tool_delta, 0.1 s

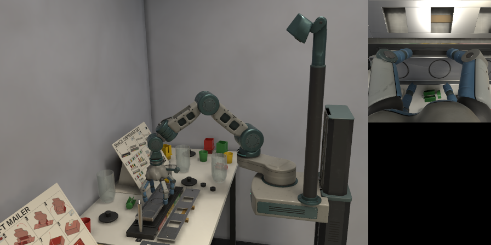R -148 781 1505, 0 100 1, -87 1 -49, 113, tips 0 -66 157, 66 0 158, 0 65 158, -65 0 157. Base. Camera 851, -1 28 96, 100 4 0

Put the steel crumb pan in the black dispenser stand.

R500499504499500500485t500522499i466500496m500468496r535500495 B500500500
